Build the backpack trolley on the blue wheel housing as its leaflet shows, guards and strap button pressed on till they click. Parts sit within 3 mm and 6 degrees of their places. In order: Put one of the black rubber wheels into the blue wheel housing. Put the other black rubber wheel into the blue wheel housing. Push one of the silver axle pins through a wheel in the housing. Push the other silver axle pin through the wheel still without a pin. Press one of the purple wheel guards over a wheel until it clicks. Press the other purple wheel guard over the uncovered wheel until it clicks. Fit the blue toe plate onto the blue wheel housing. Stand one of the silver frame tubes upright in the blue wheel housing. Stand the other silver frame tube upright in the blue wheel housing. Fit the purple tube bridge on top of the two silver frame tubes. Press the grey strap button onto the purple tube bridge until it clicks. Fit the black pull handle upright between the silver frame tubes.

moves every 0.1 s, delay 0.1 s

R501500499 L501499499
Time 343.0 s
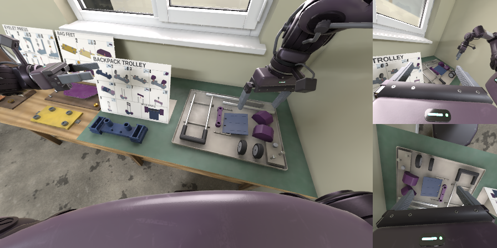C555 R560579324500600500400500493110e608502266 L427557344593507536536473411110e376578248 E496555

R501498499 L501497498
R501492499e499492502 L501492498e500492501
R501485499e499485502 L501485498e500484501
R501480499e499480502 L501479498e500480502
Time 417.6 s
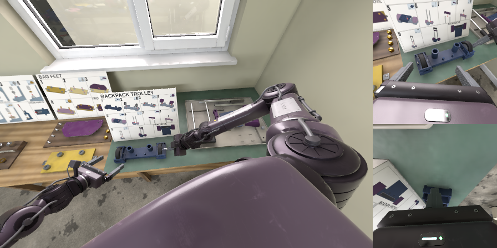C554 R475670329441579516509526404000e580573328 L412648302527560575594500466110e381569184 E470554

R498499500
R495500499
R494500499
R494499499e492499504
R494499499
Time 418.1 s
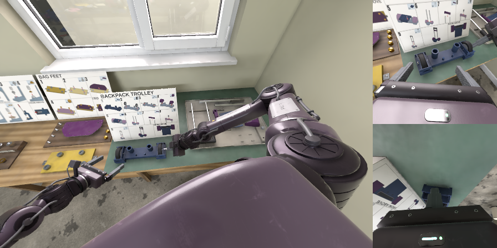C554 R473670329441579515509526404000e578573329 L412648302527560575594500466110e381569184 E470554

R494500499
R496500499
R498499498
hold
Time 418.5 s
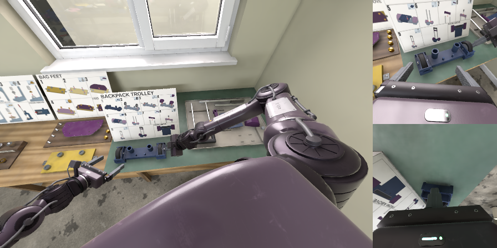C554 R471671328441579516509526404000e576574330 L412648302527560575594500466110e381569185 E470554

R500499499
hold
hold
hold
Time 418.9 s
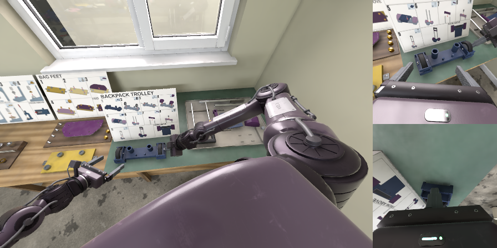C554 R470671328441579516509526404000e575574330 L412648302527560575594500466110e381569185 E470554

R505495500
R510489500
R511478500
R512470502501499500540
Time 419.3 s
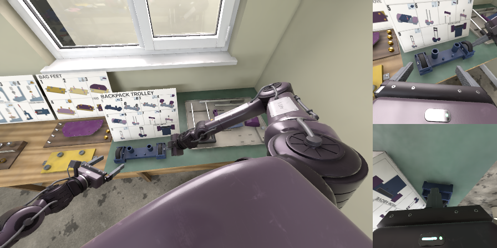C554 R473668328441579516509526404000e578572329 L412648302527560575594500466110e381569184 E470554

R525476507503496496540
R542489512505492491540
R553498516508489488540
R559502518509488487540
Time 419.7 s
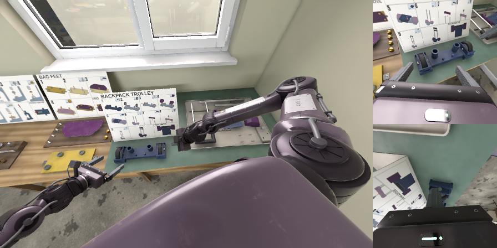C554 R484659332445582516517529406000e589564325 L412648302527560575594500466110e381569185 E470554

R561503519509488487540
R561503519509487486540
R561503519509487486540
R561503520509487486540
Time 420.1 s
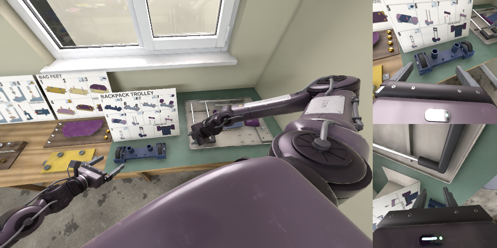C554 R510660340459590518541536416050e601557315 L411648302527560575594500466110e380569185 E470554

R561503520509488486536
R561503519509488486500
R561502520509488486500
R560502520509487486500e512494478
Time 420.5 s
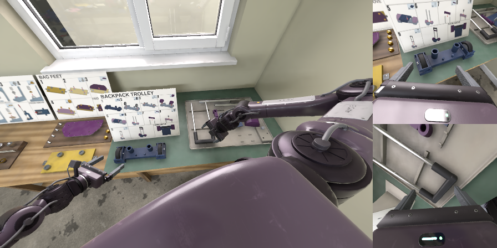C554 R537662349475594525563535431100e610553304 L411648302527560575594500466110e380569185 E470554

R560502520509487486500e511495478
R560501520509488486500e510496479
R560501520509488486500
R560502520509487487500
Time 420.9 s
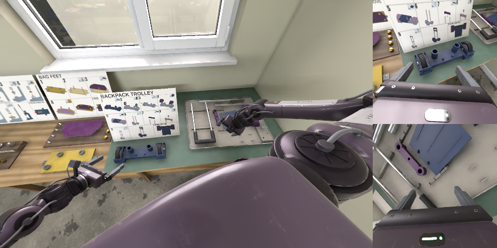C554 R563662358489593534582528450100e615550294 L411648302527560575594500466110e380569185 E470554

R560501519509487487500
R560500520510488486500
R559500521510488486500
R557500520509488487500e501499498
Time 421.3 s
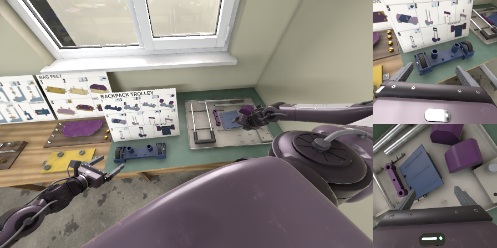C554 R590663368500589545594515470100e617547289 L411648302527560575594500466110e380570185 E470554

R549500516508489488500e500501500
R537500512506492491500e499501503
R519501507503496495500
R505500503
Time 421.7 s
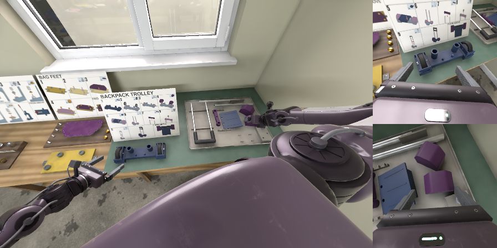C554 R612664375507583556599501487100e617547289 L411648302527560575594500466110e380570185 E470554

R499499500501500500500
hold
hold
hold
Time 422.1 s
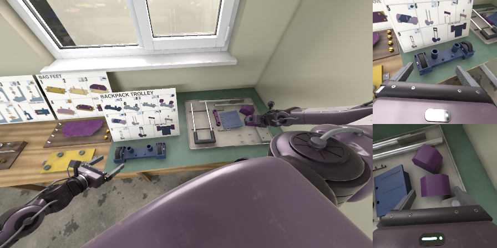C554 R613664376507582557599500488100e617547290 L411648302527560575594500466110e380569185 E470554

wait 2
R499498498
hold
R499499499
hold
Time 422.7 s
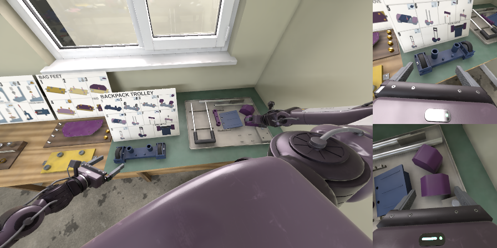C554 R613664376507582557599500488100e617547290 L411648302527560575594500466110e380569185 E470554

hold
R501505503500499500500
R502512507500498500500
R502515509500498500500
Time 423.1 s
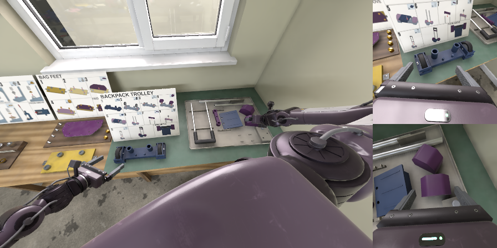C554 R613665377507582557599500488100e616548291 L411648303527560575594500466110e380570185 E470554

R502515508
R501512508
R501509506
R500504503
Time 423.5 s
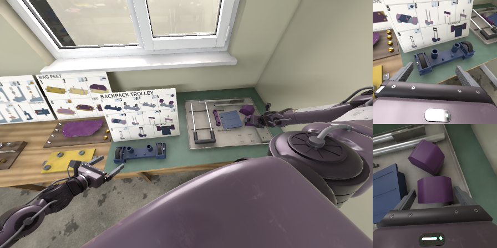C554 R614672381506582557600500490100e613552299 L411648302527560575594500466110e380569185 E470554

hold
hold
R499499498501499500460
R499499499501499500460
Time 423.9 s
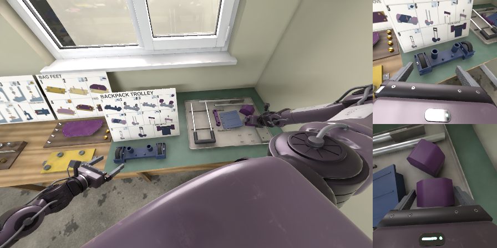C554 R614673382506582557599500490100e612553301 L411648302527560575594500466110e380569185 E470554

R500499499500500500460
hold
R500498499500500500460
R499498499500500500490
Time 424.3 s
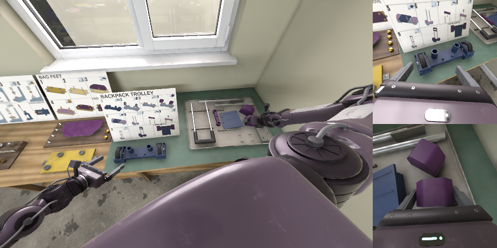C554 R614673382505582557600500491089e612553301 L411648302527560575594500466110e380569185 E470554

R499499499500500500490
R500499499500500500490
hold
hold
hold
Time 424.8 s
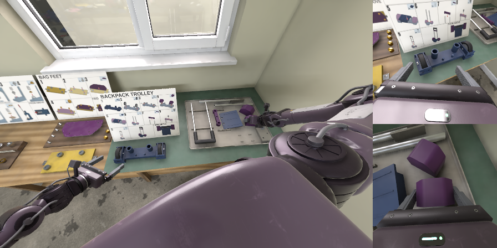C554 R614673382505582557600500491088e612553301 L411648302527560575594500466110e380569185 E470554

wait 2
R500491499
R498483499
R491476499500498500500
R482472500500494500500
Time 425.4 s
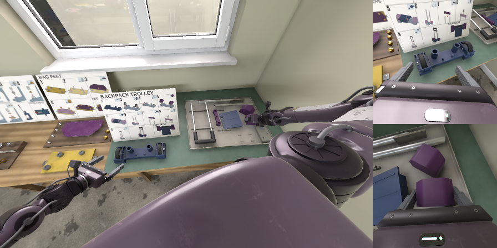C554 R613669382505582557600500491088e613551298 L411648302527560575594500466110e380569184 E470554

R466471502500489500500
R452472502500485500500
R445474501500483500500
R443476498500482500500
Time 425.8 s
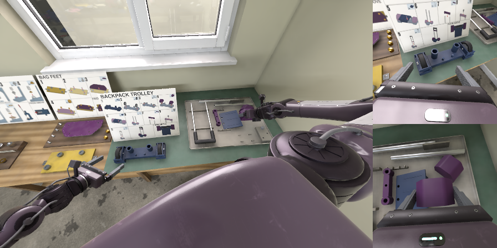C554 R596657383495582557600500509088e616547291 L411648302527560575594500466110e380569185 E470554

R443479494500482500500
R443482490500481501500
R442484488500481501500e500505502
R441485487500481500500e498507506
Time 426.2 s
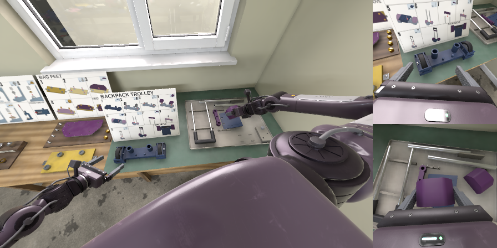C554 R571648380479582553593500537088e617546290 L411648302527560575594500466110e380569185 E470554

R441486485500481500500
R442489482500481500500
R442490481500481501500
R443491480500481501500
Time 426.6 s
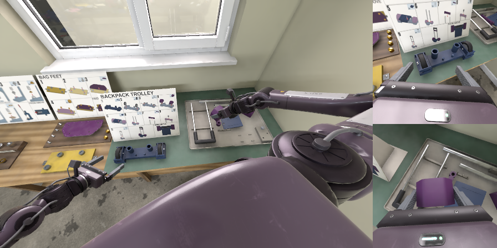C554 R545643374465582545578499562088e615548294 L411648302527560575594500466110e380569185 E470554

R444493478500481500500
R444494477500481500500
R444495476500481500500
R444496474500481500500
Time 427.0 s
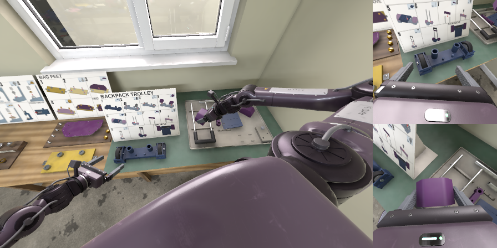C554 R520640364453582533557500582088e611551303 L411648302527560575594500466110e380569185 E470554

R445498472500482500500
R446499471500482501500
R448501470500482501500e471509530
R449502470500482500500
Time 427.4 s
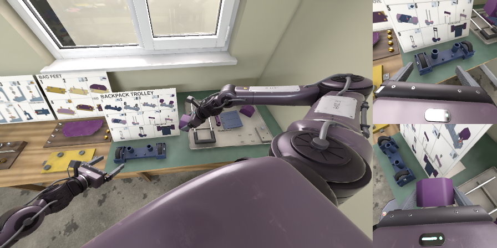C554 R496640352445582518532500595088e602556315 L411648302527560575594500466110e380569184 E470554

R451504468500482500500
R453508465500483500500
R454511463500484500500
R457512463500485500500
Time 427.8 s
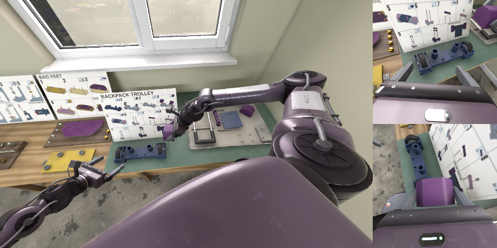C554 R474643338443582503505500600088e587561327 L412648302527560575594500466110e381569184 E470554

R467515471500488500500e464511515
R479518480500492501500
R491520490500496501500
R499522497
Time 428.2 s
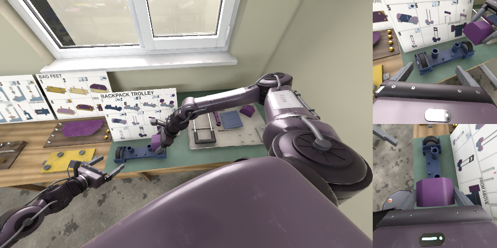C554 R461651327443582494489500599088e572566333 L412648302527560575594500466110e381569184 E470554

R502521500
R502518500
R501511499
R501505499
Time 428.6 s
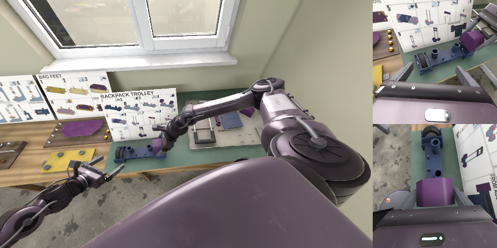C554 R461660327443582494489500599088e570571333 L412648302527560575594500466110e381569184 E470554

hold
R501501500
R501501500
R501501499
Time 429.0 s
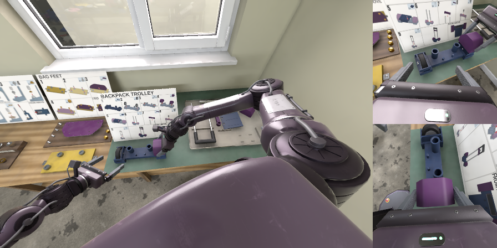C554 R461661327443582494489500599088e569572333 L412648302527560575594500466110e381569184 E470554

hold
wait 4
R502500500
hold
hold
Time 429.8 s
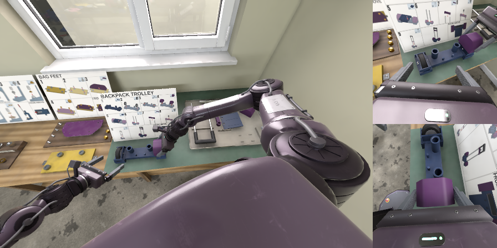C554 R461661327443582494489500599088e569572333 L412648302527560575594500466110e381569184 E470554

R501499500
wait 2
R502499499502500503500
R503499498503500506500
R503499497503500506500
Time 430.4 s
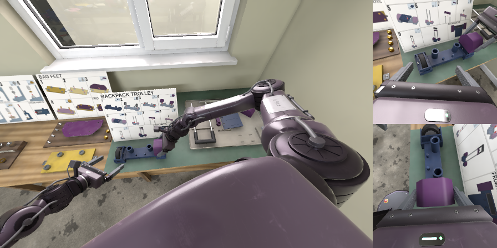C554 R462661327441580495489498599088e571572332 L412648302527560575594500466110e381569184 E470554

R503499499503500505500
R502502499
R501504499
R500504499
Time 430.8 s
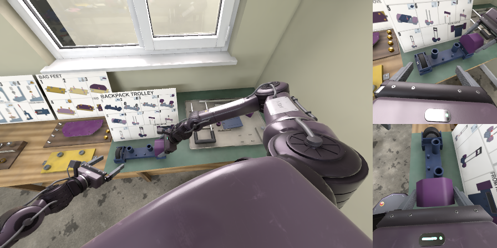C554 R462662326436577497489494599088e574573331 L412648302527560575594500466110e380569184 E470554

hold
R500499501
R498499502
R498499502
